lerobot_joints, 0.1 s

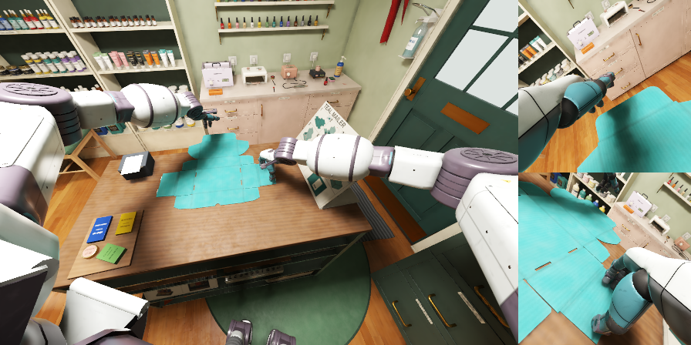R joints 84 23 -102 94 45 -47 53, 670 119 23, 0 0 -100, 79 61 0, 67, tips 21 14 153, 30 102 154, 6 101 154. L joints 94 52 -109 70 62 -43 60, 841 507 72, 0 -1 -100, -92 -39 0, 0, tips 84 -117 98, 33 -100 130, 6 -105 138. Torso joints 563. Base. Head 14 49. Camera 108 18 661, 64 16 -75, 25 -97 0
{"right_j1.pos": 84.1, "right_j2.pos": 22.7, "right_j3.pos": -102.2, "right_j4.pos": 93.9, "right_j5.pos": 45.1, "right_j6.pos": -46.9, "right_j7.pos": 52.8, "right_grip.pos": 56, "right_thumb_x.pos": 21.0, "right_thumb_y.pos": 14.3, "right_thumb_z.pos": 153.2, "right_index_x.pos": 30.1, "right_index_y.pos": 102.2, "right_index_z.pos": 154.4, "right_middle_x.pos": 5.9, "right_middle_y.pos": 100.9, "right_middle_z.pos": 154.4, "left_j1.pos": 93.8, "left_j2.pos": 52.2, "left_j3.pos": -109.5, "left_j4.pos": 69.6, "left_j5.pos": 62.1, "left_j6.pos": -42.7, "left_j7.pos": 59.8, "left_grip.pos": 0, "left_thumb_x.pos": 83.7, "left_thumb_y.pos": -117.4, "left_thumb_z.pos": 98.3, "left_index_x.pos": 33.3, "left_index_y.pos": -100.5, "left_index_z.pos": 129.6, "left_middle_x.pos": 6.4, "left_middle_y.pos": -105.0, "left_middle_z.pos": 137.6, "t1.pos": 562.5, "forward.pos": 0.0, "left.pos": 0.0, "turn_left.pos": 0.0, "pan.pos": 14.4, "tilt.pos": 48.6}

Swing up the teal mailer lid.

{"right_j1.pos": 83.2, "right_j2.pos": 22.5, "right_j3.pos": -102.3, "right_j4.pos": 93.2, "right_j5.pos": 43.4, "right_j6.pos": -46.6, "right_j7.pos": 53.9, "right_grip.pos": 43, "right_thumb_x.pos": 27.9, "right_thumb_y.pos": 22.5, "right_thumb_z.pos": 153.3, "right_index_x.pos": 30.4, "right_index_y.pos": 104.4, "right_index_z.pos": 154.9, "right_middle_x.pos": 5.8, "right_middle_y.pos": 100.2, "right_middle_z.pos": 155.3, "left_j1.pos": 89.8, "left_j2.pos": 45.1, "left_j3.pos": -108.3, "left_j4.pos": 54.2, "left_j5.pos": 69.2, "left_j6.pos": -37.2, "left_j7.pos": 51.0, "left_grip.pos": 0, "left_thumb_x.pos": 84.0, "left_thumb_y.pos": -118.0, "left_thumb_z.pos": 97.8, "left_index_x.pos": 33.5, "left_index_y.pos": -100.0, "left_index_z.pos": 130.2, "left_middle_x.pos": 6.4, "left_middle_y.pos": -104.8, "left_middle_z.pos": 137.5, "t1.pos": 560.1, "forward.pos": 0.0, "left.pos": -0.2, "turn_left.pos": 0.0, "pan.pos": 14.2, "tilt.pos": 48.5}
